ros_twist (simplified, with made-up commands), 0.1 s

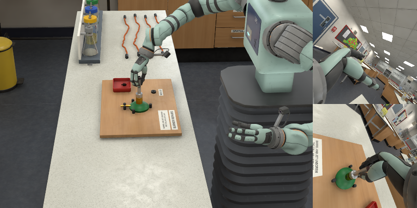R 466 -190 132, -2 -1 -100, 77 64 -2, 6, tips 12 30 104, 21 49 105, 5 48 106. L 233 485 347, 92 -37 11, -32 -90 -30, 81, tips 13 10 103, 18 -89 104, 3 -89 105. Base. Camera 556 1698 1145, -7 -86 -51, -100 8 1

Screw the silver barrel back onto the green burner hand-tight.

right_twist: {linear: {x: 0.007, y: 0.002, z: 0.007}, angular: {x: 0.00, y: 0.02, z: -2.06}}
right_gripper: {position: 0.000}
right_thumb: {thumb_x: 0.000, thumb_y: 0.000, thumb_z: 0.000}
right_index: {index_x: 0.000, index_y: 0.000, index_z: 0.000}
right_middle: {middle_x: 0.000, middle_y: 0.000, middle_z: 0.000}
left_twist: {linear: {x: 0.000, y: 0.000, z: 0.000}, angular: {x: 0.00, y: 0.00, z: 0.00}}
left_gripper: {position: 0.081}
left_thumb: {thumb_x: 0.000, thumb_y: 0.000, thumb_z: 0.000}
left_index: {index_x: 0.000, index_y: 0.000, index_z: 0.000}
left_middle: {middle_x: 0.000, middle_y: 0.000, middle_z: 0.000}
cmd_vel: {linear: {x: 0.000, y: 0.000}, angular: {z: 0.00}}
